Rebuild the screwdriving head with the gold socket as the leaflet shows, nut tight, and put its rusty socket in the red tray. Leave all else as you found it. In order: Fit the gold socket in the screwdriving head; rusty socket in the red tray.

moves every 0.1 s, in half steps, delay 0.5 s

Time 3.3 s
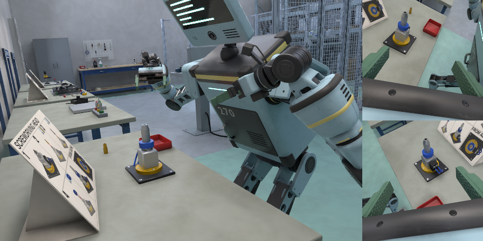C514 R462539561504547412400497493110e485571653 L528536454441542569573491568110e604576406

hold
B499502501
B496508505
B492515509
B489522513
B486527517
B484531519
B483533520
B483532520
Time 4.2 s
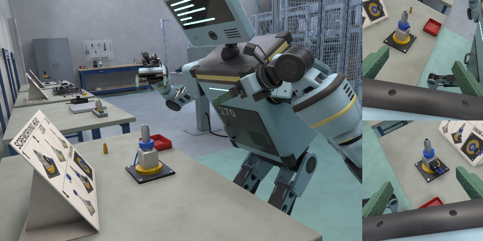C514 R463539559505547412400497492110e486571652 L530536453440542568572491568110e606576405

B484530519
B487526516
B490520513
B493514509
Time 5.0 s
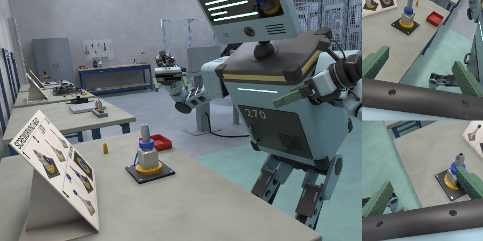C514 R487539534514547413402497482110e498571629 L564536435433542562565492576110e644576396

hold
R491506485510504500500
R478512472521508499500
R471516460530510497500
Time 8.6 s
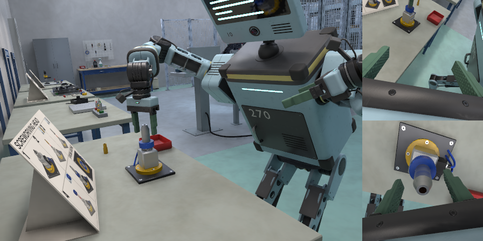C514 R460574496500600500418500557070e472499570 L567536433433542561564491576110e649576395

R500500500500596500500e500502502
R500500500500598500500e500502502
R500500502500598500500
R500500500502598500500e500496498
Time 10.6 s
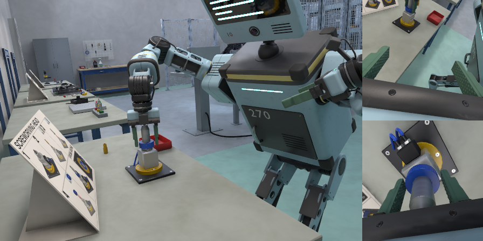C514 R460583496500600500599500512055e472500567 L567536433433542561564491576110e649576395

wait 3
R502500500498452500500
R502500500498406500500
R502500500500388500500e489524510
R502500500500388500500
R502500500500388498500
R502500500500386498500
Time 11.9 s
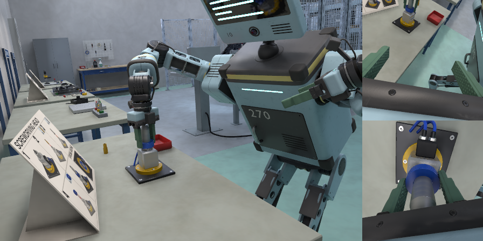C514 R460583496500600500556500583053e470504569 L567536433433542561564491576110e649576395

R503500503500386498500
R503500503500388498500
R501500502500388498500e495518505
R501500502500388498500
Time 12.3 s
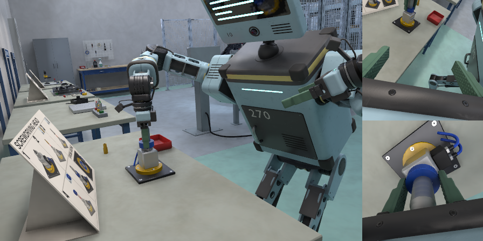C514 R460583496499600500476500597053e468508570 L567536433433542561564491576110e649576395

R501500502500386498500
R501500502500386498500e495516503
R501500504500386498500
R501500504500388498500
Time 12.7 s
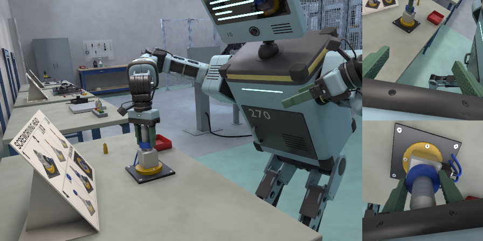C514 R460583496499600500412499548053e467511571 L567536433433542561564491576110e649576395

R501500502502388499500e496514501
R500500502502388499500
R500500502500388498500
R500500502500388498500e498512501
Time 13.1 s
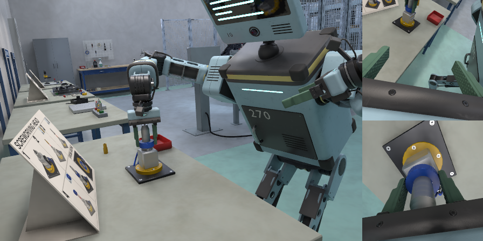C514 R460583496499600499406499466053e467514572 L567536433433542561564491576110e649576395

R500500502502388499500
R500500502502388499500
R500500502502388500500e497512503
R500500502500388500500
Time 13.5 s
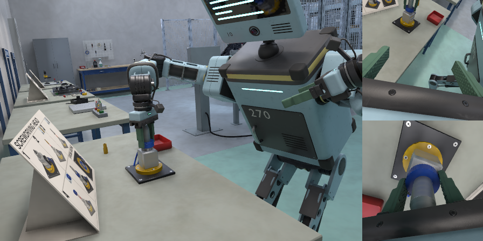C514 R460583496499600499453499412053e466516572 L567536433433542561564492576110e649576395

R500500500500388500500
R500500500500396500500e498508500
R500500500500434500500
hold
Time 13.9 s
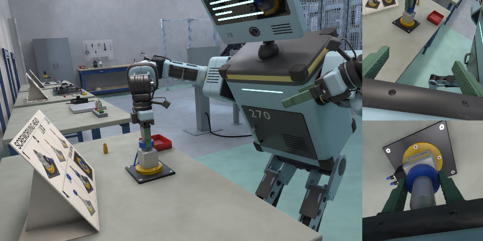C514 R460583496500600499543499410053e465518573 L567536433433542561564491576110e649576395

R500500500500496500500
hold
hold
R500500500500500500511
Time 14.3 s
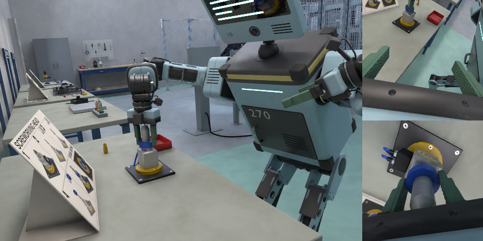C514 R460583496500600499594500465053e465520573 L567536433433542561564491576110e649576395

hold
hold
hold
R500500500500508500500
R500500500500546500500
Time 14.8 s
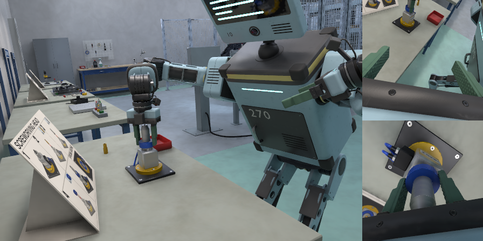C514 R460583496500600499595500470053e465521573 L567536433433542561564491576110e649576395

R500500500500588500500e500498498
R500500500502608500500
R500502500502612500500
R500500500500612500500e502488499
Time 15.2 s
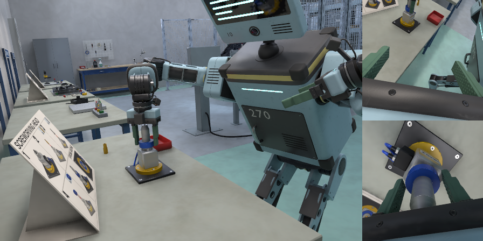C514 R460583496500600499595500470064e465521573 L567536433433542561564491576110e649576395

R500500500500612500500
R500500500500612500500e502492500
R500500500500612502500
R500500500500614502500e502494500
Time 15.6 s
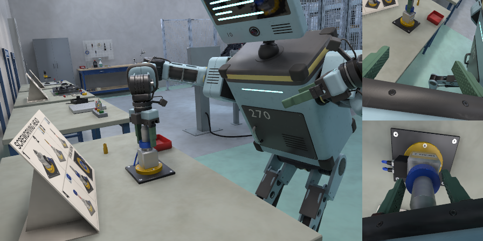C514 R460583496500600500566500425064e465520573 L567536433433542561564491576110e649576395

R500498500500612500500
R500500500500612500500
R500500500500612500500e502490499
R502500500500612500500
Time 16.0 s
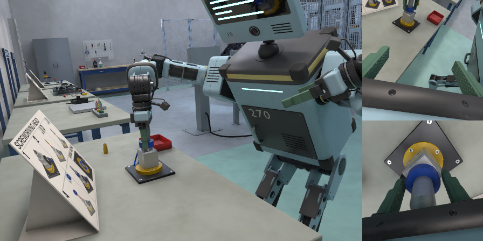C514 R460583496500600500499500400064e466517572 L567536433433542561564492576110e649576395

R500500500500612500500e503490497
R500500500502612500500
R500500500502612500500e503488495
R500498500500612502500
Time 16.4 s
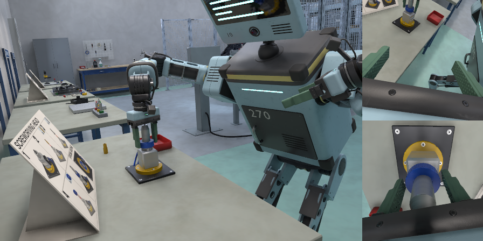C514 R460583496500600500419500442064e466515572 L567536433433542561564491576110e649576395

R500500500500612502500e504488499
R500500500500612500500
R500500500500610500500
R500498500502612500500e505484495
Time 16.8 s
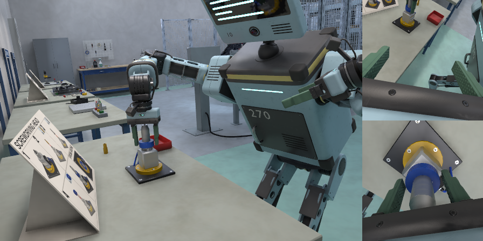C514 R460583496500600500402500522064e467512571 L567536433433542561564491576110e649576395

R500500500502606500500
R500502500500566500500
hold
R500500500
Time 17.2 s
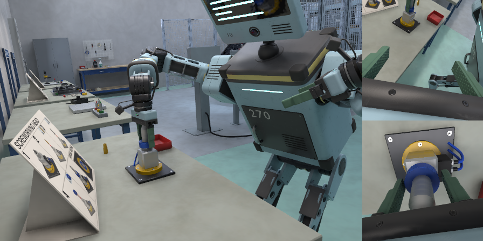C514 R460583496500600500451500587064e468510571 L567536433433542561564491576110e649576395

R500498500500500500460
R500500500500500500460
R500500500500500500460
R500500502500500500460
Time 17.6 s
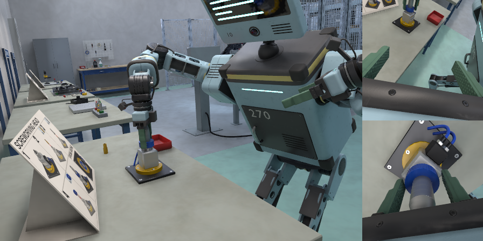C514 R460583496500600500518500598064e469506570 L567536433433542561564491576110e649576395

R500500502500492500490
R500500502500452500490
R500500502500412500490e493518504
R500500502500392500500
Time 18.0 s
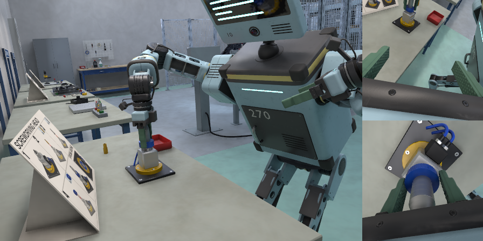C514 R460583496500600500520500598053e469506570 L567536433433542561564491576110e649576395

R500500502500388500500
R500500502500388500500e495518505
R500500502500388500500
R500500500500388498500
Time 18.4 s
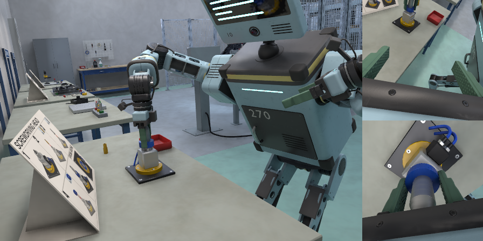C514 R460583496500600500505500600052e469507570 L567536433433542561564491576110e649576395

R500500500500388498500e495514503
R500500500500388500500
R500500500499388498500e495516503
R502500500499388498500
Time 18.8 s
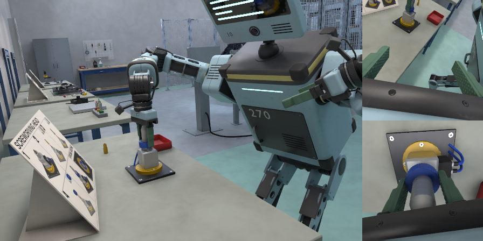C514 R460583496500600500431500572052e468510571 L567536433433542561564491576110e649576395

R502500500499386498500e496516507
R502500500500386498500
R502500500500388498500
R502500500500388498500e497514505
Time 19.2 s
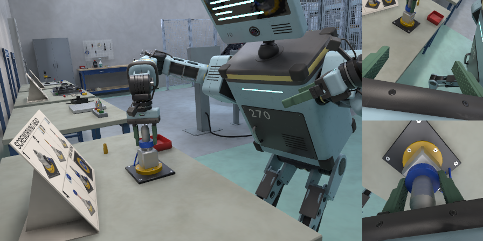C514 R460583496499600500400499497052e467513571 L567536433433542561564491576110e649576395

R502500500500388498500
R502500500500388498500
R501500502500388498500e498510501
R501500502500388498500
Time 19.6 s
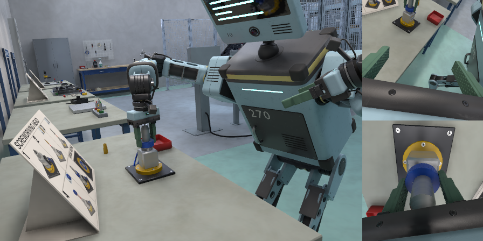C514 R460583496499600500435499424052e466516572 L567536433433542561564491576110e649576395

R501500502502388499500e498510501
R501500502502388499500
R501500502502396499500e498510501
R501502502500434500500
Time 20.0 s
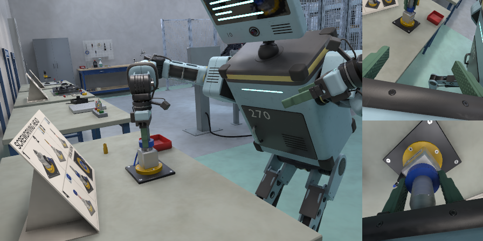C514 R460583496499600499513499401052e466518573 L567536433433542561564491576110e649576395

R501502502500476500500
hold
hold
R501502502502500499512
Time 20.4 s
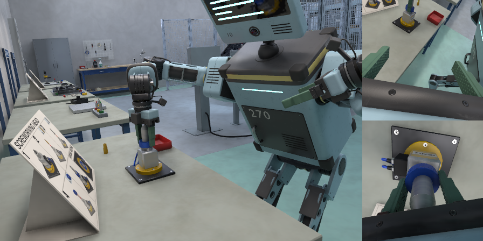C514 R460583496500600499582500443052e465520573 L567536433433542561564491576110e649576395

hold
R500500500500502500500
hold
R500500500500508500500
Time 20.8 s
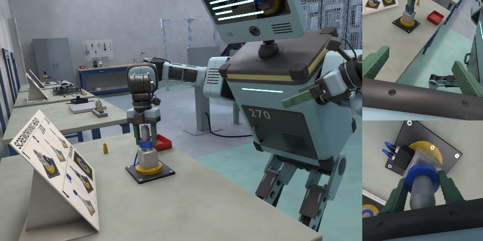C514 R460583496500600499595500470052e465521573 L567536433433542561564491576110e649576395

R500500500500546500500
R500500500500588500500e502492500
R500500500500608500500
R500500500502612500500e501494496
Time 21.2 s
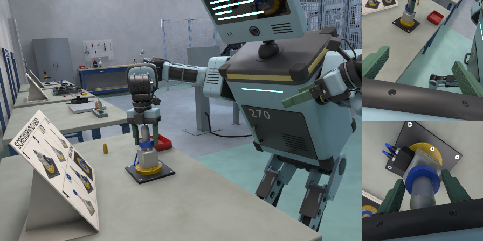C514 R460583496500600500595500470064e465521573 L567536433433542561564491576110e649576395

R500498500502612500500
R500500500500612502500e502492500
R500500500500612502500
R500500500500612500500e502492500
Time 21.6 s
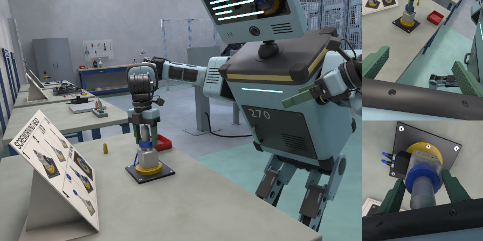C514 R460583496500600500580500440064e465520573 L567536433433542561564492576110e649576395

R500498500500612500500
R500500500500612500500e502492499
R500500500500612500500
R500500500500612500500
